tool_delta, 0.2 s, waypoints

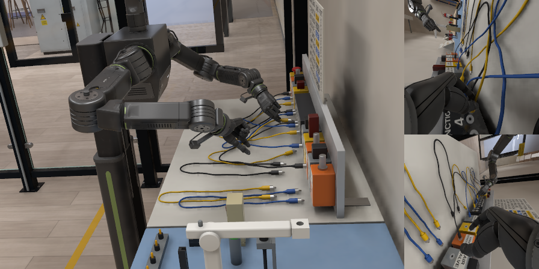R 72 550 1226, 64 76 -4, 11 -3 99, 20, tips 13 17 105, 13 62 106, 5 37 62, -8 34 55, -18 32 50. L 227 657 1700, 63 77 -9, 11 3 99, 0, tips 10 -32 105, 14 -46 106, 5 -38 55, -8 -36 49, -18 -34 44. Base. Camera 721, -4 38 93, 100 10 0

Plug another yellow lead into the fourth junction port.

R500500500500500500499t500499500i500500500m500500500l500500500 L500500500t503490497i501510496m500500500r500500500l500499499 B500500500
